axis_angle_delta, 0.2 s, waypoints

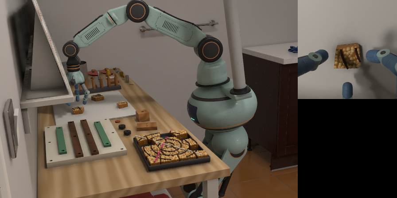R 610 -67 920, 1 0 -100, 83 -56 1, 65, tips 0 -41 146, 35 20 146, -35 21 146. Base. Camera 566 1704 1418, -16 -95 -28, -98 19 -6

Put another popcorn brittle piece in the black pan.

position: 0.0 0.0 -1.8; rotation: 0.19 0.64 -0.75 0.7; gripper: 5.8; thumb: 0.0 0.4 -0.1; index: -0.6 -0.3 -0.1; middle: 0.5 -0.3 -0.1
base: 0.0 0.0 0.0
